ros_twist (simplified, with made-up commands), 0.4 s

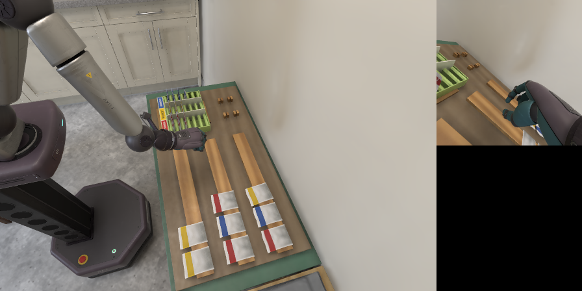R 589 -71 150, 30 6 -95, 94 17 30, 2, tips 16 41 124, 21 71 125, 6 45 63, -10 43 56, -22 42 51. Base. Camera 519 -515 808, 18 54 -82, 96 -26 3

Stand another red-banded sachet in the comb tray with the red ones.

twist: {linear: {x: -0.006, y: -0.226, z: -0.066}, angular: {x: 0.05, y: -0.46, z: -0.12}}
gripper: {position: 0.002}
thumb: {thumb_x: 0.000, thumb_y: 0.000, thumb_z: 0.000}
index: {index_x: 0.000, index_y: 0.000, index_z: 0.000}
middle: {middle_x: 0.000, middle_y: 0.000, middle_z: 0.000}
ring: {ring_x: 0.000, ring_y: 0.000, ring_z: 0.000}
little: {little_x: 0.000, little_y: 0.000, little_z: 0.000}
cmd_vel: {linear: {x: 0.000, y: 0.000}, angular: {z: 0.000}}
